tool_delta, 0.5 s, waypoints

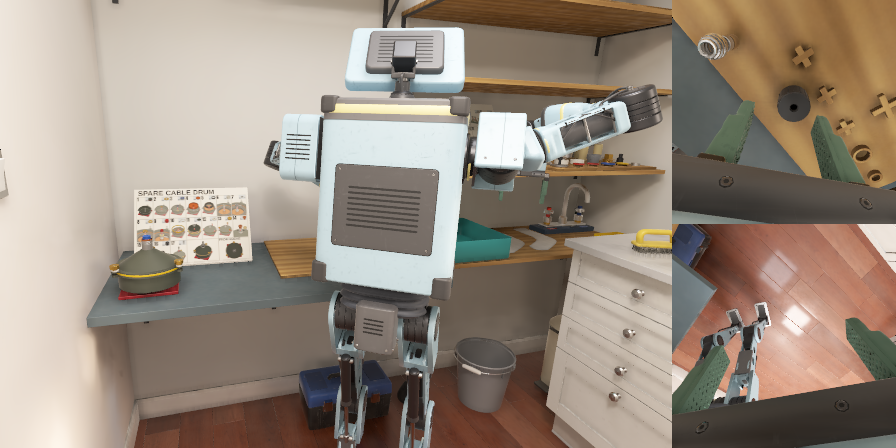R 598 242 1314, 0 100 0, 95 0 -31, 110. L 94 455 1509, -1 100 0, 50 1 87, 55. Base. Camera 1359, 1 25 97, 100 -3 0

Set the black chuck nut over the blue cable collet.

R500500500 L488513528499500500500 B500500500
